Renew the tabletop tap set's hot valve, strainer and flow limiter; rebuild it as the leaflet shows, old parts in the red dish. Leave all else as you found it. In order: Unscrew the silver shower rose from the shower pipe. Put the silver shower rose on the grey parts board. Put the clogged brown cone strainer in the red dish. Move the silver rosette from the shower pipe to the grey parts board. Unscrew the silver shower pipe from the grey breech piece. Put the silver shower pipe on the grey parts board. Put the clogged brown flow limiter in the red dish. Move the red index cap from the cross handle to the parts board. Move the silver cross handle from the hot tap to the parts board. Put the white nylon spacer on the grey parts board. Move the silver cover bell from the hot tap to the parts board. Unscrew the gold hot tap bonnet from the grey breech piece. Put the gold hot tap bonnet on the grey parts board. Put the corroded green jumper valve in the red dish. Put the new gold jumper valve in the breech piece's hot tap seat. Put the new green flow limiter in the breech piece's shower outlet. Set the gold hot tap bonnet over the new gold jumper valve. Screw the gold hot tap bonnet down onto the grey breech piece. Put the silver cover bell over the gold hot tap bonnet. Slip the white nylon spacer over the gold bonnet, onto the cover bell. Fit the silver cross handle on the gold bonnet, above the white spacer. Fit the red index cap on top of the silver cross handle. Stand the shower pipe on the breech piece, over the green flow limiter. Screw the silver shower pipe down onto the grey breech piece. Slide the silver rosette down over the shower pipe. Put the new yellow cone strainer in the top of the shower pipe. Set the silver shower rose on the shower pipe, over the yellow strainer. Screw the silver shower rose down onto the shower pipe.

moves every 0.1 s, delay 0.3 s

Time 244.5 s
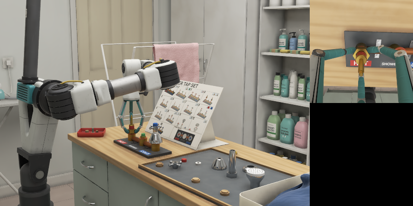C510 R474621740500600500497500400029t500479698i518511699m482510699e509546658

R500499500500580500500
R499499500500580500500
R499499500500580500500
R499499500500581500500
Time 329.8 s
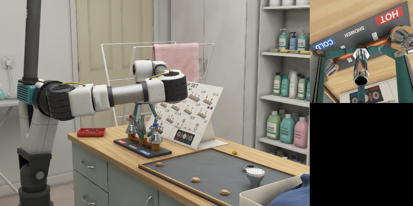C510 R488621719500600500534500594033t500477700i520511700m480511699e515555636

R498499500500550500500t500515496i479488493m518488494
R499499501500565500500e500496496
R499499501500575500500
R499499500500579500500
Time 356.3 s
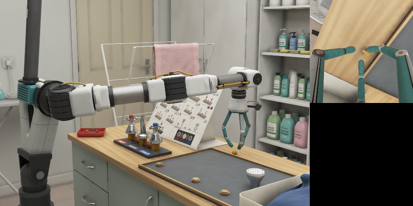C510 R587626692500600500419500441034t500477699i520511699m479511699e515556637

R498511500t500520493i475486490m525486490
R498506500t500501501i499500501m501500501
Rt500511497i487492495m514492495
Rt500490504i511507505m489507505
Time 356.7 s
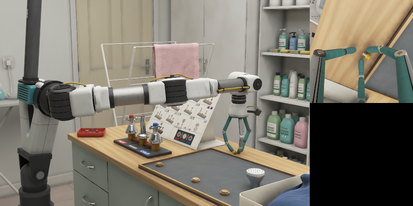C510 R587632692500600500416500446025t500481699i516509698m484509698e515558637

hold
hold
hold
hold
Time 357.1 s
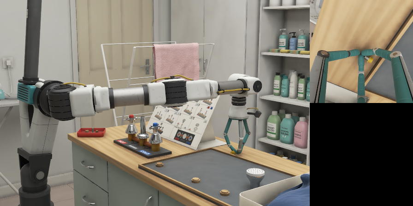C510 R587633692500600500416500446012t500485698i510506697m490506697e516559637

hold
R497498500
hold
hold
R497498499
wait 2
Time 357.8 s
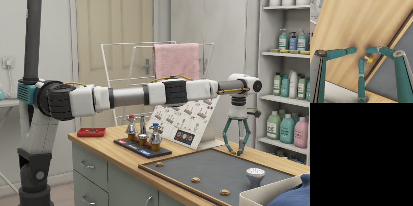C510 R587633692500600500416500446027t500480700i517510699m483510700e516559636

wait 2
R498497500
R498496500
R497496500500499500500
R495497499500498500500
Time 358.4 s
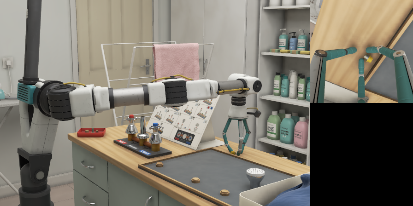C510 R587633692500600500416500446027t500480700i517510699m483510700e516559636

R494498499500497500500
R493499498500496500500
R493499498
R494500498500497500500
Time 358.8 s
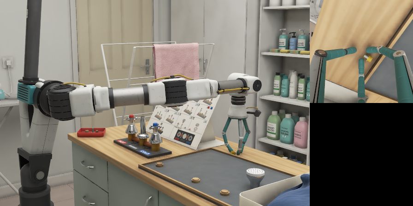C510 R587632692500600500416500445027t500480700i517510699m483510700e516559636

hold
hold
hold
hold
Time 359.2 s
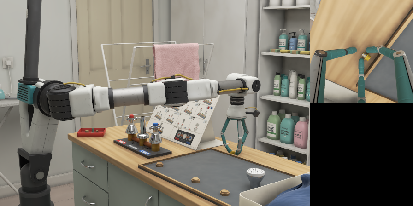C510 R585633691500600500419500442027t500480700i517510699m483510700e516559633

hold
R498499500
R498500501
Rt500503500i498499500m503498500
Rt500506500i496498500m505497500
Ri496497500
Rt500506500i496497500m505497500
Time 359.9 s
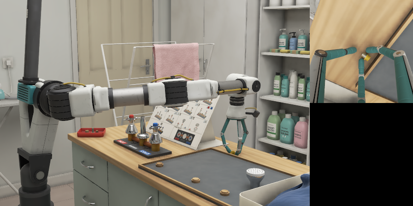C510 R585633691500600500419500441026t500480700i517510699m483510700e516559633

Ri496498500
Rt500503499i496498499m504498499
hold
Rt500501500i497499500m502499500
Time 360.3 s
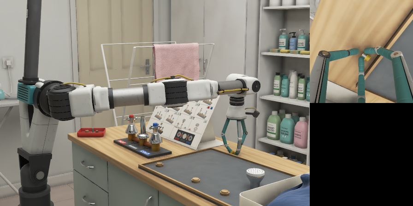C510 R585633691500600500419500441015t500487700i513507700m488507700e516559633

Rt500500501m503499500
Ri496499500
hold
Rm504499499
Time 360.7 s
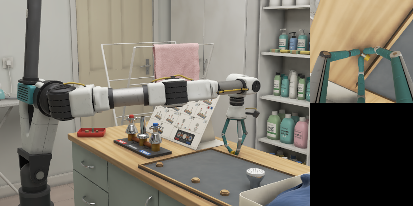C510 R585633691500600500419500441011t500490699i512506700m489506700e516559633

Ri495500499
hold
R499498500m505499498
R499497500i494500498
R498494500i494499498m506499498
R498492500
R498487500i494499498
R498485499i493499498
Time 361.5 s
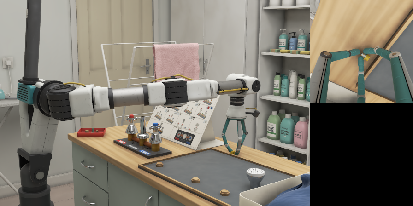C510 R585633691500600500419500441011t500490700i511506700m489505700e516559634

R498485500m507499498
R498487500
R498491500
Ri492499498m508499498
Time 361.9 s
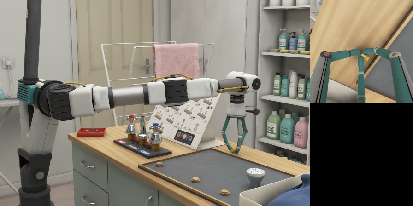C510 R585630691500600500419500441010t500490700i511506700m489505700e516558634

hold
Ri492499497
Rm509499498
hold
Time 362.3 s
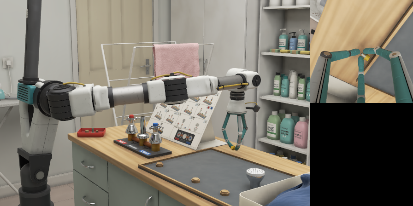C510 R585627691500600500419500441010t500490700i511506700m489505700e515556634

Ri491499497m509499497
hold
R497498499m510500497
R496497498501500498500
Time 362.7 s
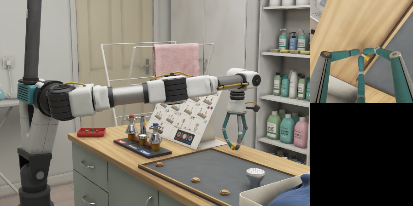C510 R585627691500600500419500441010t500490700i511506700m489505700e515556634

R494496496503500496500i490498497
R490494493506500492500m510499497
R485493489508500489500
R481493486511500485500i489498497
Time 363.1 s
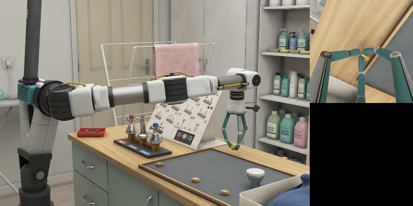C510 R585627691500600500419500441010t500490700i511506700m490506700e515556633

R478494484513500483500
R477496484514500482500e483503422
R476497484514500482500m511499497
R475499484514500482500i488498497
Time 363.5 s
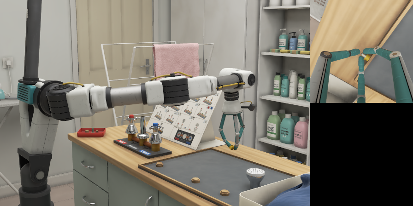C510 R583626689509599505419510442010t500490700i511506700m490506700e515555616

R475500484514500482500m511499496
R476502484514500482500i488498496
R476503484515500482500m512498496
R477504484514499482500
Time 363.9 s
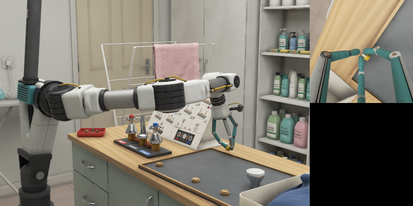C510 R577625684531593521425537446010t500490700i511506700m490506700e509556593

R477505484514499482500i488498496
R478505486513499483500i487498496
R481505488511500485500
R485503492509500489500m513498496
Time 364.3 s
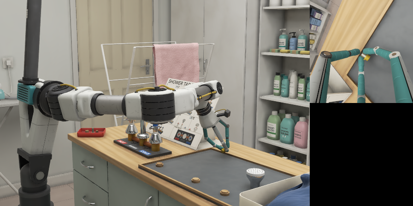C510 R572626680548581534434559453010t500490700i510505700m490506700e500561575

R489502495506500493500
R493503497
R496504499501500498500
R498504500i486498495
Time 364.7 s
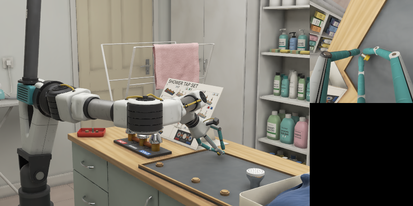C510 R567626677561566543446575461010t500490700i510505700m490506700e491565563

R498503501m514498496
hold
R498501500
hold
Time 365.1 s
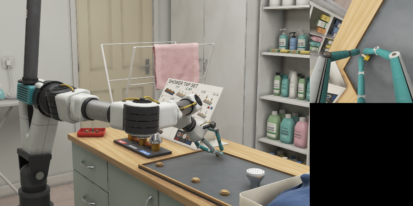C510 R566628676563563545449578463010t500490700i510505700m490506700e489566561

hold
Rm515497495
Ri486498495
hold
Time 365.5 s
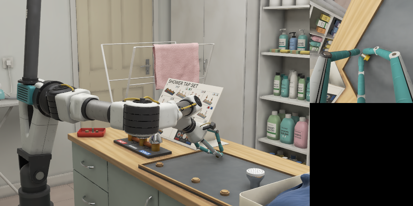C510 R566628676563563545449578463010t500490700i510505700m490506700e489566561

Rm516497495
Ri485499495
R499499501t500499500i486499495m515497495
Rt500493500i491502496m510501496
Rt500489500i496505496m505504496
Ri497505496m503505496
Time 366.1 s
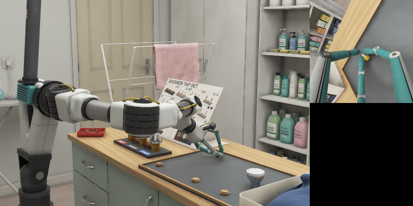C510 R566629676563563545449578463010t500490700i510505700m490506700e489566561

R498499500i498505497m501504497
Ri499503499m500503499
Ri500502500m499502500
Ri502501501m498501501
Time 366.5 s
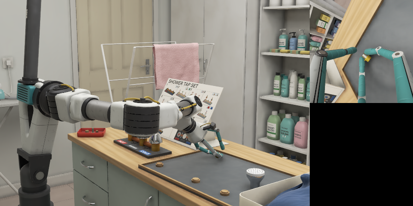C510 R566629676563563545449578463020t500479700i511509697m490509697e489566561

Ri503500502m497501502
Ri504499502m496500502
Ri505498502m495499502
hold
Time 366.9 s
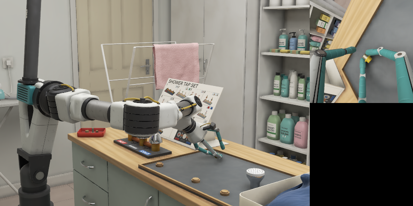C510 R566629676563563545449578463024t500478700i512512697m488511697e489566561

hold
R499498501498500503500
R500497501496500506500
R501496502492500511500
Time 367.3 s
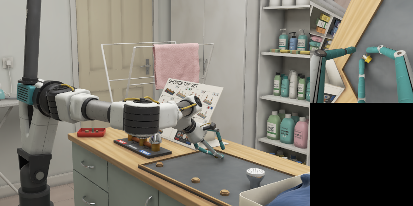C510 R566629676563563545449578463029t500478700i518511699m482511699e489566561

R502496503489500515500
R502495504487499517500
R501495504487499518500e522486529
R501495504486500519500
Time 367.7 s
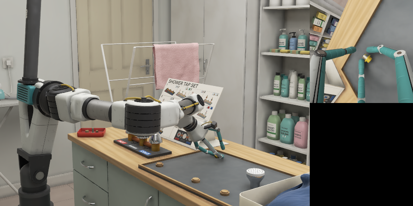C510 R566629676560568543445573461030t500478700i518510699m482511699e491565563

R501495504486500519500
R502496504486500519500
R502497504486500519500
R502497504486500519500
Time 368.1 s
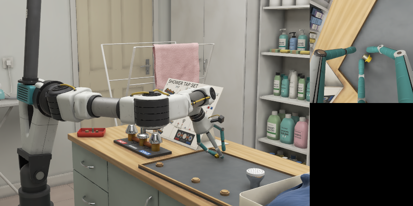C510 R566629676545583533433556452030t500478700i518510699m482511699e498562571

R502497504486500519500
R502498505486500518500
R502498504487500518500
R502498504488500516500
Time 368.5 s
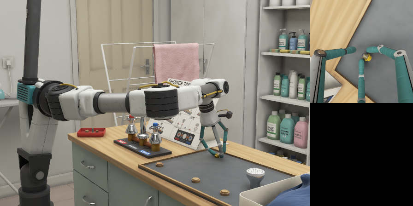C510 R566629676526595519423533445030t500478700i518510699m482511699e505558583

R501498503491500513500
R500498502494500508500
hold
hold
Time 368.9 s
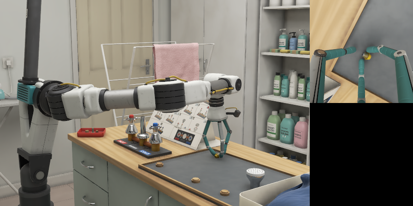C510 R566630676509599507419511442030t500478700i518510699m482511699e511555598

hold
hold
hold
hold
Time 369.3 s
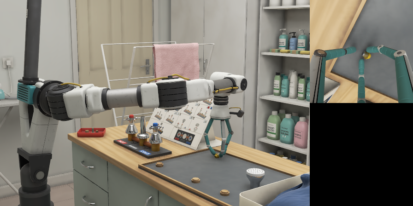C510 R566630676500600500419500442030t500478700i518510699m482511699e513555604

R498499500
R498499499t500504500i498499500m502498500
Rt500506500i493496500m507496500
Rt500506500i491495500m509495500
Rt500506500i496498500m504498500
Rt500502499
Rt500502499i498499499m503499499
Rt500503499i495498499m505497499
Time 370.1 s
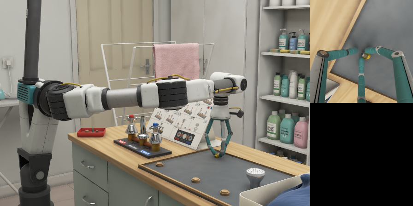C510 R566630676500600500419500442020t500483700i514508699m486508700e512555604

hold
Rm504498499
hold
hold
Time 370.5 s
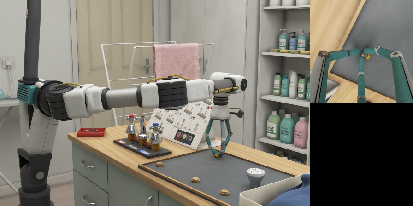C510 R566630676500600500419500442012t500488699i512506699m489506700e512555604

hold
R499497500
R498496500501500498500
R498495500503500496500
R497494499506500491500
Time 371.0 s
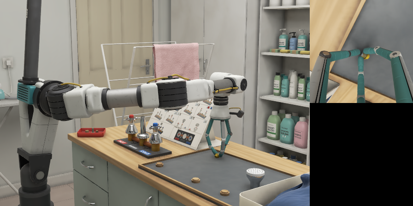C510 R566630676500600500419500442010t500490699i511506700m489505700e512555604

R497494498509500487500
R496493499512500483500
R496493498515500480500
R495495498516500478500
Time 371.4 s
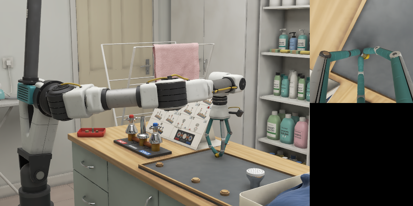C510 R566629676503600502419504442010t500490699i511505700m489505700e512555601

R495497498517500477500
R495499499517500477500
R495500499517499477500
R495501499517499477500
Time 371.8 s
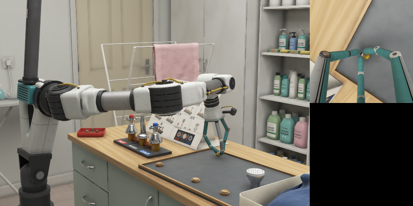C510 R567627676523596516422528444010t500490699i511505700m489505700e506557587

R495502499517499478500
R495502499516500479500
R496502500515500482500
R496501500511500485500
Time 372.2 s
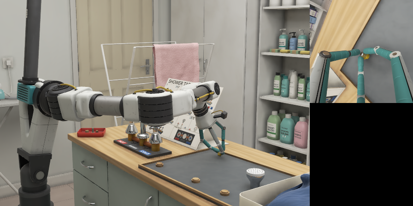C510 R568627677546583532433556451010t500490699i511505700m489505700e498561572

R497500500508499490500
R497500501
hold
R498499500501500499500
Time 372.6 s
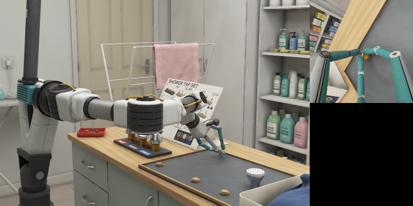C510 R568627677562565544447576462010t500490699i511505700m489505700e491565563

hold
hold
hold
hold
